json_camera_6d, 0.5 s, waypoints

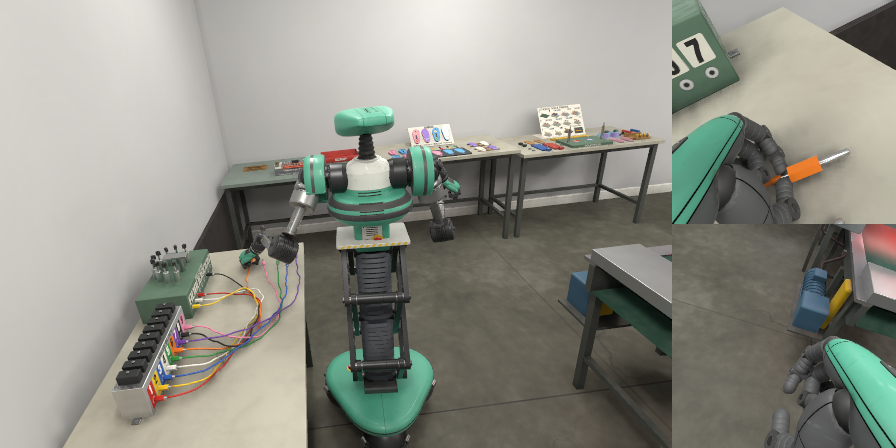R 558 -127 1980, -1 74 68, 100 6 -6, 7, tips 18 31 106, 18 63 108, 6 43 74, -10 40 66, -22 39 60. L -418 207 1982, 10 72 69, 99 -8 -6, 0, tips 18 -37 105, 20 -54 106, 6 -44 72, -10 -40 64, -21 -39 57. Base. Camera 1766, -9 -91 -40
{"right": {"position": [0.558, -0.127, 1.980], "rotation": [0.084, -0.674, 0.733, 0.996, 0.062, -0.058], "gripper": 0.007, "thumb": [0.018, 0.031, 0.106], "index": [0.018, 0.063, 0.108], "middle": [0.006, 0.043, 0.074], "ring": [-0.010, 0.040, 0.066], "little": [-0.022, 0.039, 0.060]}, "left": {"position": [-0.418, 0.207, 1.982], "rotation": [-0.008, -0.690, 0.724, 0.995, -0.078, -0.064], "gripper": 0.000, "thumb": [0.018, -0.037, 0.105], "index": [0.020, -0.054, 0.106], "middle": [0.006, -0.044, 0.072], "ring": [-0.010, -0.040, 0.064], "little": [-0.021, -0.039, 0.057]}, "base": [0.000, 0.000, 0.000]}

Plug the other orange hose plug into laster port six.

{"right": {"position": [0.558, -0.127, 1.980], "rotation": [0.084, -0.674, 0.733, 0.996, 0.062, -0.058], "gripper": 0.007, "thumb": [0.018, 0.031, 0.107], "index": [0.018, 0.063, 0.108], "middle": [0.006, 0.043, 0.074], "ring": [-0.010, 0.040, 0.065], "little": [-0.021, 0.039, 0.060]}, "left": {"position": [-0.421, 0.191, 1.974], "rotation": [-0.009, -0.689, 0.724, 0.995, -0.080, -0.064], "gripper": 0.000, "thumb": [0.022, -0.062, 0.086], "index": [0.025, -0.030, 0.088], "middle": [0.006, -0.044, 0.067], "ring": [-0.010, -0.040, 0.059], "little": [-0.020, -0.041, 0.054]}, "base": [0.000, 0.000, 0.000]}
